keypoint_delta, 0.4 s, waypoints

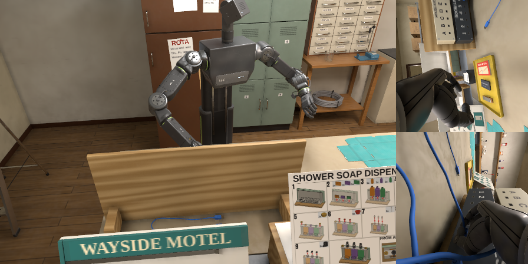R 71 951 1015, 11 72 -68, 99 -10 7, 0, tips 17 34 88, 16 46 90, 6 37 54, -8 34 48, -18 33 44. L 563 771 1307, 62 68 -38, 52 0 86, 16, tips 14 -20 90, 14 -60 92, 6 -37 62, -8 -34 55, -18 -33 50. Base. Camera 1019, -2 54 84, 100 4 0

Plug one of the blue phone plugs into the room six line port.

R498500492500500500500500500t499504499i501495498m500501500r500501499l500502499 L500501499498499495503499503t500500500m500500500r500500500l500500500 B500501500
